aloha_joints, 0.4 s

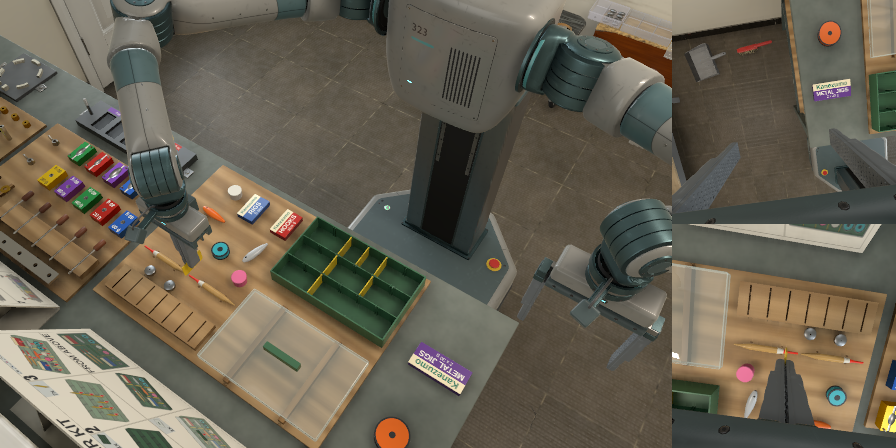R joints 100 37 -106 91 -83 80 -128, 664 -228 101, 0 -1 -100, 1 -100 1, 1. L joints 104 70 -83 113 -77 107 -134, 494 422 259, 0 0 -100, 0 -100 0, 128. Torso joints 652. Base. Camera 975 352 1053, -46 -34 -82, -57 82 -1
[1.823, 1.213, -1.451, 1.977, -1.342, 1.859, -2.339, 1.00, 1.740, 0.638, -1.856, 1.582, -1.446, 1.388, -2.238, 0.01, 0.652, 0.000, 0.000, 0.000]

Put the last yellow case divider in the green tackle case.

[1.825, 1.213, -1.450, 1.977, -1.341, 1.861, -2.339, 1.00, 1.765, 0.531, -1.855, 1.788, -1.445, 1.358, -1.932, 0.00, 0.651, 0.000, 0.000, 0.000]
